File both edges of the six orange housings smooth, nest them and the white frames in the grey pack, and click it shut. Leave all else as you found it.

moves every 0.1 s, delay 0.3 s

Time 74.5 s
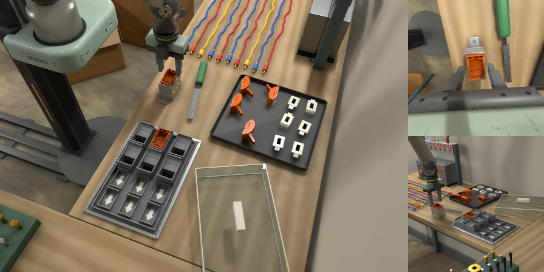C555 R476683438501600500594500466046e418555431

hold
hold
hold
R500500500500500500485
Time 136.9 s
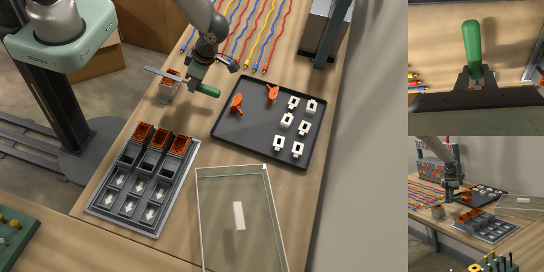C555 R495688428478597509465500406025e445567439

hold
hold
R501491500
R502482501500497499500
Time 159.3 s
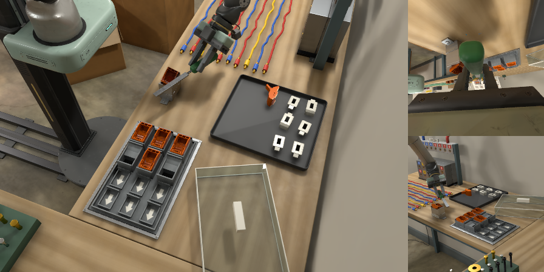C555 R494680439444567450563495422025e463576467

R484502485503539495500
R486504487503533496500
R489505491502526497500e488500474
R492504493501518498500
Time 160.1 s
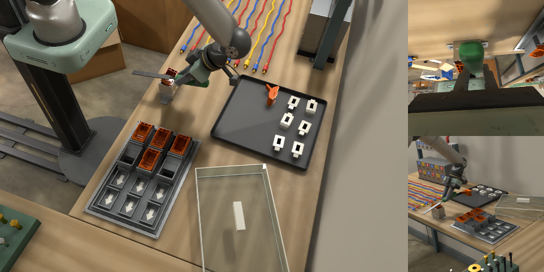C555 R484680428438575523466500406025e456578441

hold
R500490500
R501480500500498500500
R504479504499488501500
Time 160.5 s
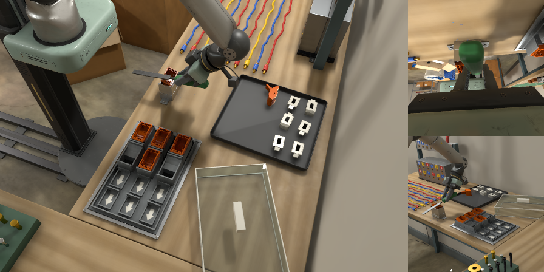C555 R484680428438575523466500406025e456578441

R510485509498477503500
R515494514497467505500
R517504515496460505500
R516512516497456505500
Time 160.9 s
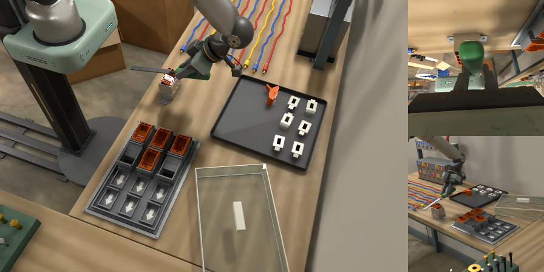C555 R485673429435575514478499403025e455575444

R515516517497455505500
R513520515498456505500
R512524514499456504500
R511527512499457503500
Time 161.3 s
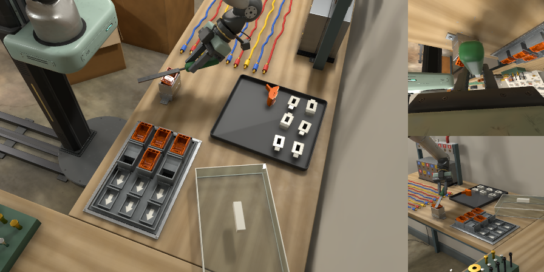C555 R492676436435569469539495408025e461576457

R509529512500459503500
R507530509500466503500
R505528506501474502500
R503523504501485501500
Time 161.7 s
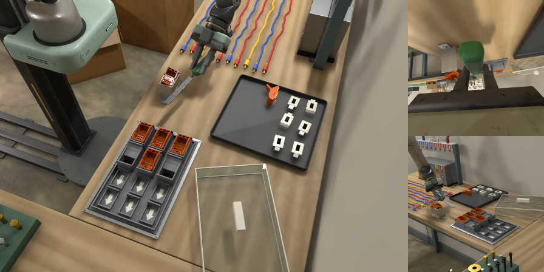C555 R497687442465564432588497452025e463577471

R500518502e508511500
R500511500
R500503499
hold
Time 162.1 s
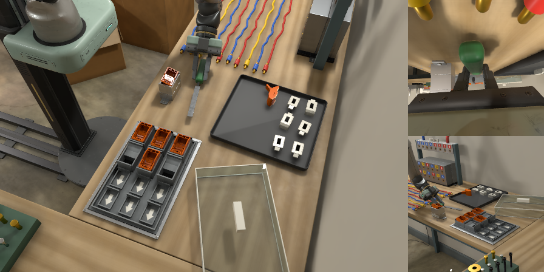C555 R499698445487564424599500483025e465580477

hold
R500500500500500500512
hold
hold
hold
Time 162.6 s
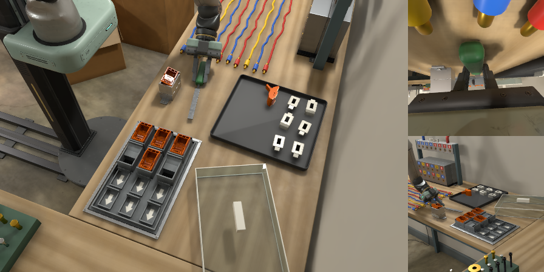C555 R499700444487564424599500483025e467582476

R500495500
R500485500
R496475499504501501500
R490467496510504503500
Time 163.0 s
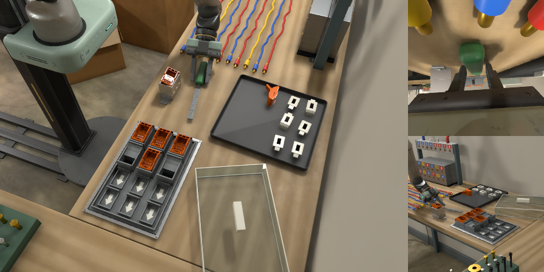C555 R499700444487564424599500483037e467582476

R481467492519507506508
R471473490529511509500
R467480489533512510500
R470487491532511509500
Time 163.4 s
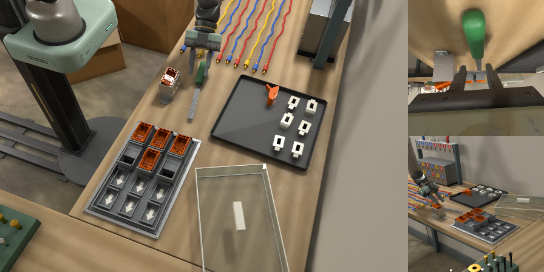C555 R497690444484569429598503481037e460572472

R476493494526509507500
R483497495519507504500
R491499497511504502500
R497500499
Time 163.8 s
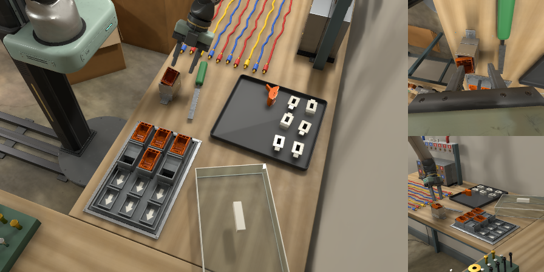C555 R484680439464588470592528472045e444561452

R499500500501500501500
hold
hold
R498506500
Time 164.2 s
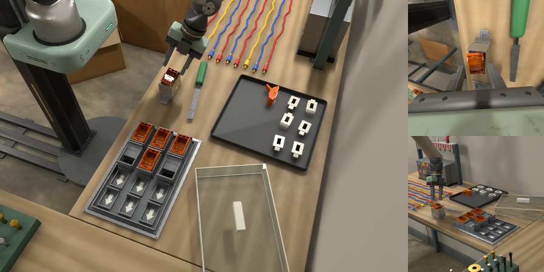C555 R479679438459591489589537473045e440561445

R495511499500501499500
R494513498
R494511499500501499500
R497506500
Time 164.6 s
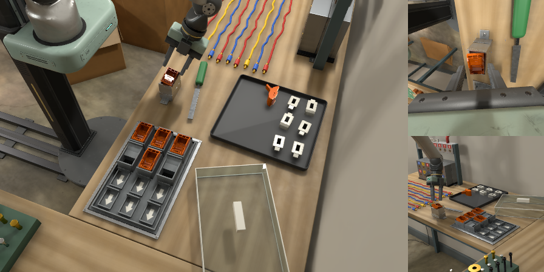C555 R478681438459590489589537473045e441562444

hold
R500500500
hold
R500500500500500500485
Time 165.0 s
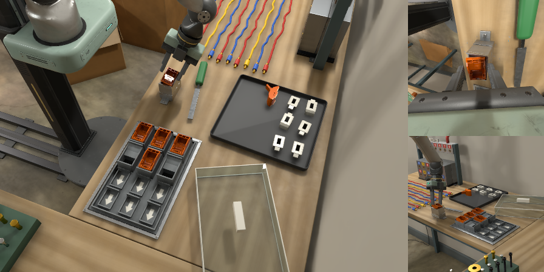C555 R476685437460591490589536472045e441562443

hold
hold
hold
R500499500499500499500
R500496500497500495500
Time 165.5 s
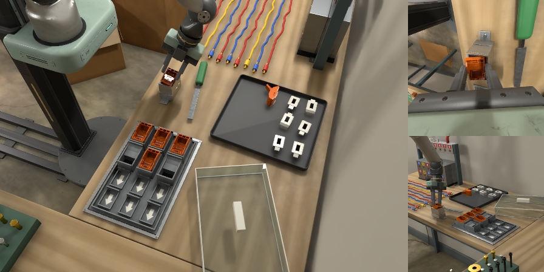C555 R476685437460591490589536472035e441562443

R500491500495500490500
R500487501493501486500
R500484501492502484500
R500482502495502491500
R500483502498502499500
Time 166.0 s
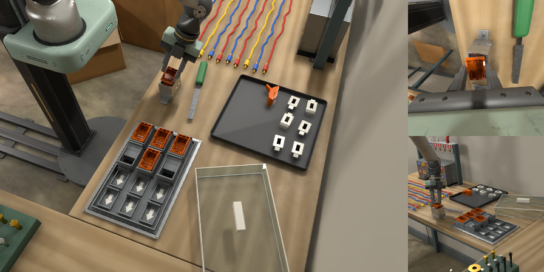C555 R477683437467593486591528470035e438558446

R500490501
hold
hold
hold
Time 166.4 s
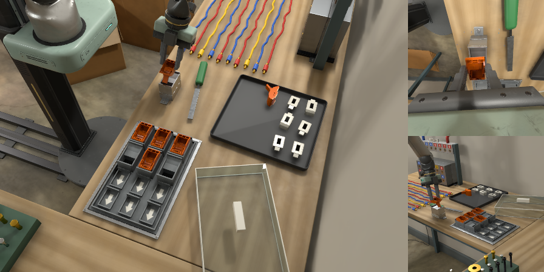C555 R477676438480596480593512466035e429551453

R500508499501501500500
R501516499502501501500
R501519499
R500517500
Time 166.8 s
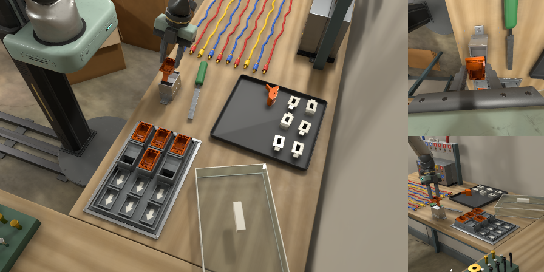C555 R476675438479596480593513466035e429551453

R500511500
R500506499
R501502499500500499500
R502501499499500498500
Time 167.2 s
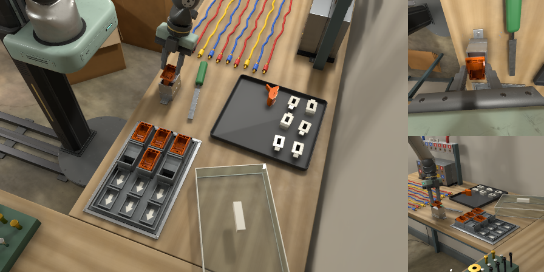C555 R476683438478596482593514465035e434555450

R501501499498500495500
R500503500497500491500
R500505500497500492500
R500506500498500495500
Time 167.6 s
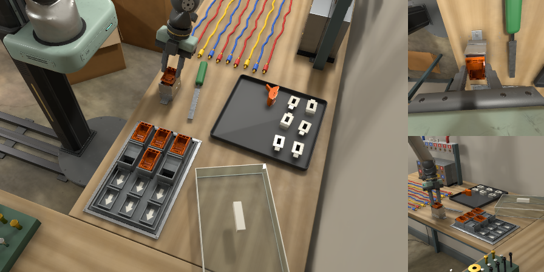C555 R477684438480596481593512465035e434554451

R500504499
hold
hold
R500500500500500500510
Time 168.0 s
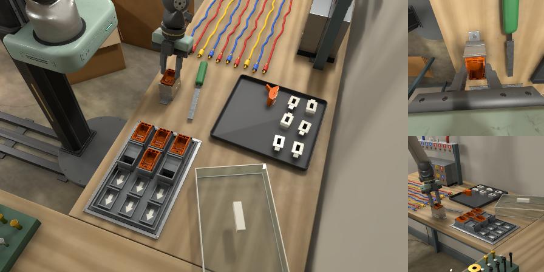C555 R476686438489597478593502464035e433553453

R500500500500500500508
hold
R500500500
R500495500
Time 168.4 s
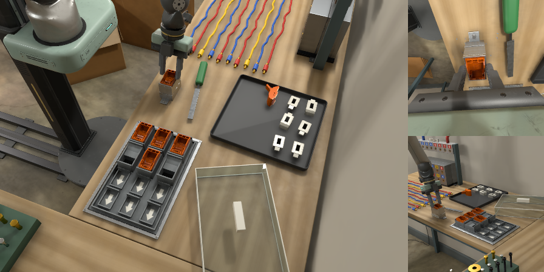C555 R476686438490597478593502464045e433553453

R500486500
R505479501496499500500
R513476504489497502500
R525487508481494505500
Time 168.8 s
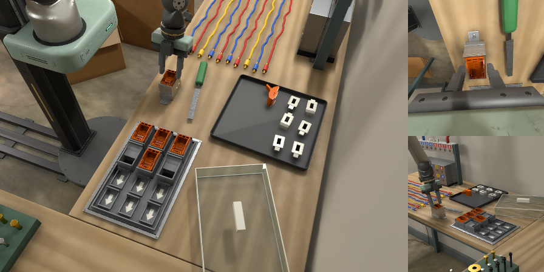C555 R476684438490597478593502464043e432553453

R536508510473491507500
R540525511470491508500e566543529
R535532511473492507500
R524530507480494505500
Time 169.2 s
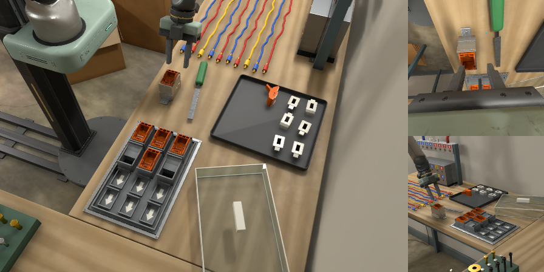C555 R484677440488589457596499471043e433552460

R515523505488496504500
R508514503494498502500
R503506501497499500500
R500501500499500500500
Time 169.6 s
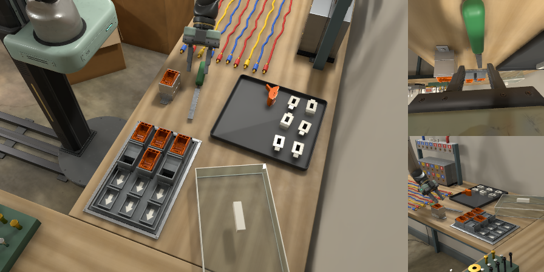C555 R498690444487567427598500482043e459571473

hold
hold
R500508499
R499516497
R499518498
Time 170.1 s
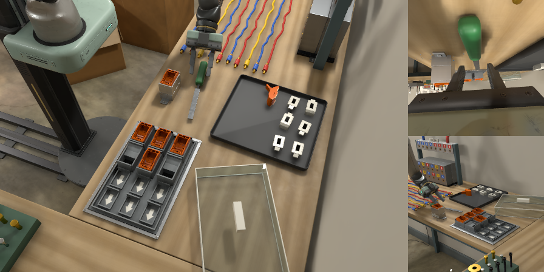C555 R499692445487564425598500483043e463576476

R500515500
R500510500
hold
hold
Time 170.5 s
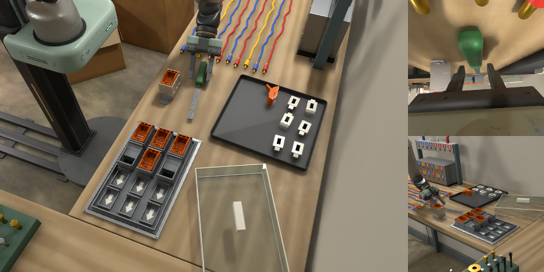C555 R499698444486564425598500482043e466580476

hold
R500500501500500500493
hold
R500500500
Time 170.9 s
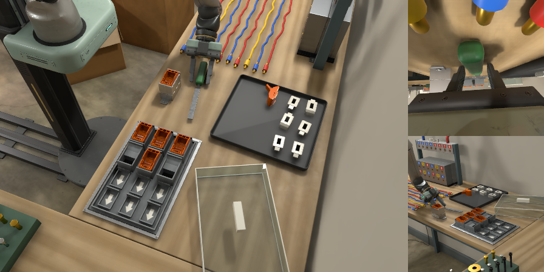C555 R499700444487564425598500483043e467582476

R500500500500500500493
hold
R500500500500500500493
hold
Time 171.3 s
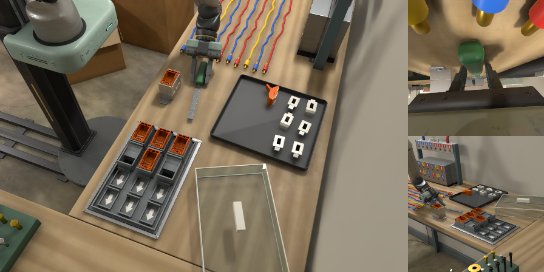C555 R499700444487564425598500483029e467582476

R500500500500500500493
hold
hold
R500495500500500500504
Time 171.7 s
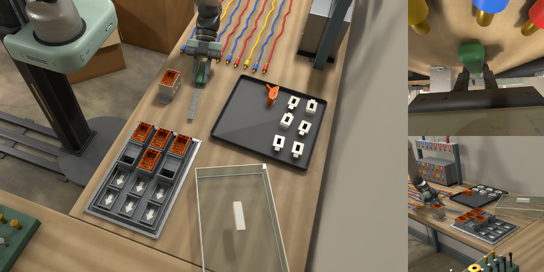C555 R499700444487564425598500483025e467582476

R500486500
R499476499500504500500
R498468497500511499500
R497468494500521498500
R494473492500532497500
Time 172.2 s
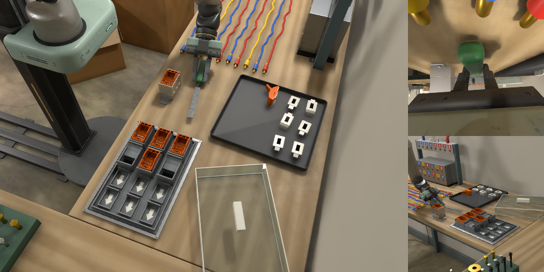C555 R499696444486564425598500482025e464578476

R493480490500539497500
R491485488500542497500
R490488486501543496500
R488491485502543496500
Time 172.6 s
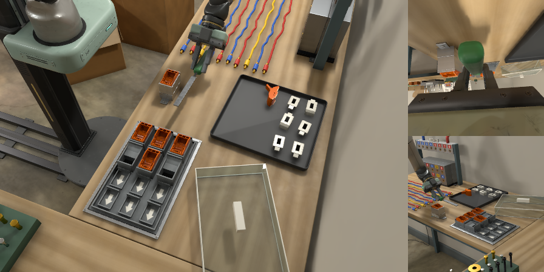C555 R497684442466565432588497453025e462575472

R486495484502543496500
R485499485503543495500
R485502486503539495500e488500463
R486504487503533496500
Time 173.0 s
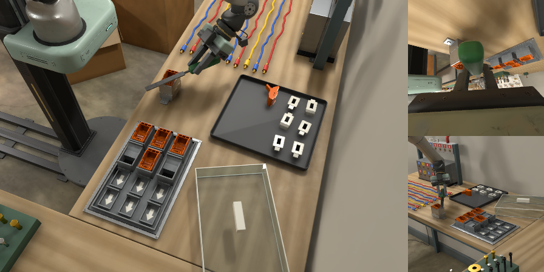C555 R492678435434570473533495406025e462579457

R489505490502526497500
R493504494501517498500
R496502497501509498500
R498500498501504499500
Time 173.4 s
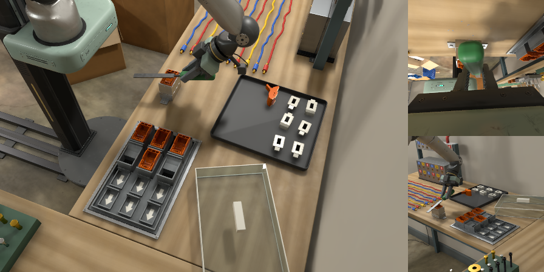C555 R486679430433574510482498402025e459579445

R500499499500501500500
hold
hold
R499507500499499498500
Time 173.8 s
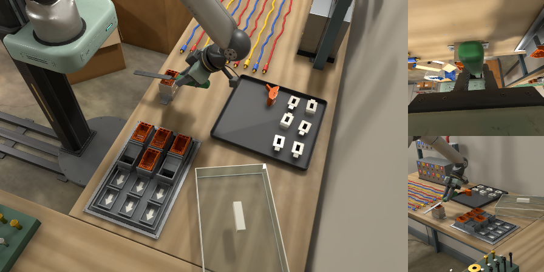C555 R484680427438575524465500406025e456578441

R501512499499499497500
R511507496499500497500
R522500492499500498500
R527498490499500497500
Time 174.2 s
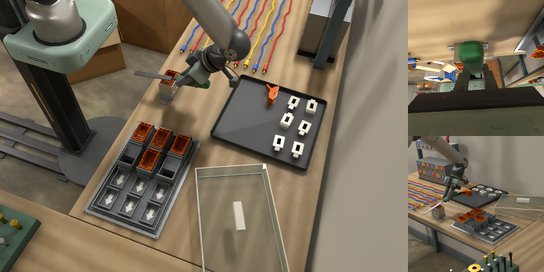C555 R484681428439576522466500406025e456578441

R524498492
R505500500499500497500
R486504508498500497500
R476504511498500497500
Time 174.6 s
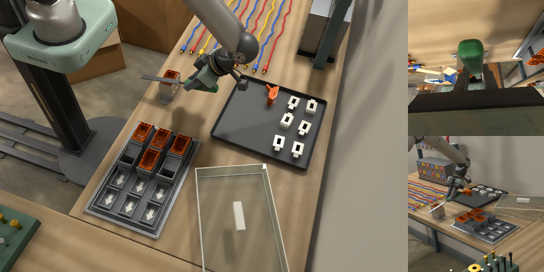C555 R492682425441578522466500406026e459583440

R479503510499500497500
R498500503
R518497496500500499500
R527496492500500499500
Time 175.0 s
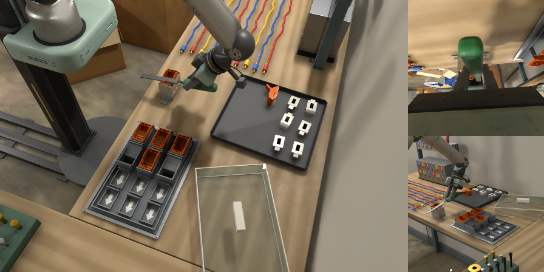C555 R488683427444580520466499406026e457579441

R523496493499500498500
R504499500499500497500
R485502508499500497500
R476503512
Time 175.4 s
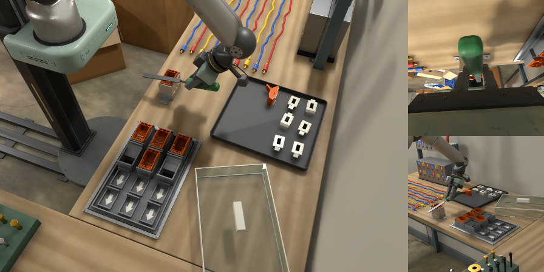C555 R494682426445581520466500406025e459581441

R479502511499500498500
R498499504499500498500
R517496497
R527497493500501498500
